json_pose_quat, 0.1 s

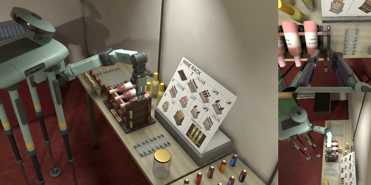R 376 -568 227, 1 -1 -100, -37 -93 0, 29. Base. Camera -630 -1403 1238, 61 51 -60, 65 -76 1
{"arm": {"position": [0.376, -0.568, 0.227], "rotation": [0.002, 0.982, -0.190, 0.007], "gripper": 0.029}, "base": [0.000, 0.000, 0.000]}

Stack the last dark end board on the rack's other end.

{"arm": {"position": [0.409, -0.561, 0.240], "rotation": [0.003, 0.968, -0.250, 0.029]}}
